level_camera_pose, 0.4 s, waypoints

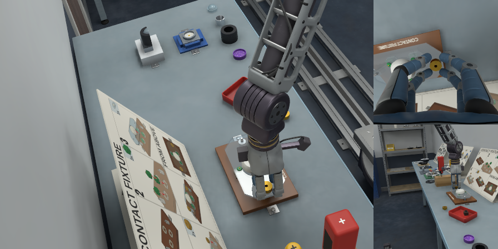R 36 873 615, 0 100 0, 9 0 -100, 14, tips 19 -15 146, 18 15 146, -18 15 146, -18 -15 147. Base. Camera 924, -12 72 68, 99 16 0
R509718404500600500509500400014t500500500i500500500m500500500r500500500 B500500500

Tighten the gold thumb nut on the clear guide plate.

R509718404500600500588500452006t500505500i500496500m500495500r500505500
